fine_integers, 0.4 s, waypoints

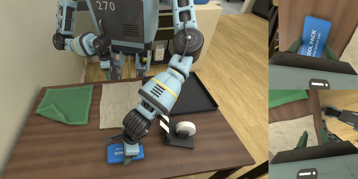R 204 -46 76, 0 -1 -100, -92 -40 1, 40. L 578 192 16, 10 -22 -97, -91 -42 0, 75. Base. Camera 802 310 623, -68 -22 -70, -29 96 -2
20431,-4616,7612,26234,-17156,-10,3974,57800,19167,1593,25261,-16167,3095,7462,0,0,0

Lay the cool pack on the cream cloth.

20429,-4623,7615,26234,-17156,-9,3974,57124,18848,5574,25248,-16184,3087,7009,-19,5,1
